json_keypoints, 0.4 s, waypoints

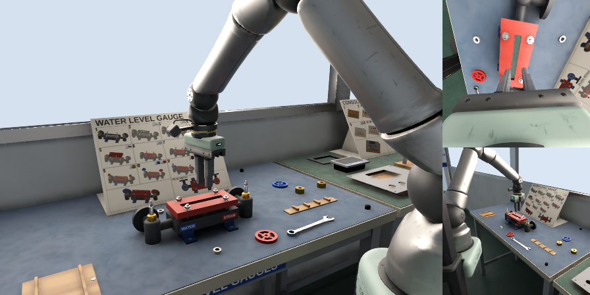R 462 -304 979, 0 0 -100, 77 -64 0, 24. Camera 321 472 1262, 12 -96 -24, -99 -12 0
{"arm": {"points": [461.4, -304.3, 1099.2, 444.7, -290.4, 979.1, 478.4, -318.3, 979.2]}}

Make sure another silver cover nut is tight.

{"arm": {"points": [490.3, -244.4, 1082.2, 468.9, -241.8, 962.2, 512.3, -247.3, 962.3]}}
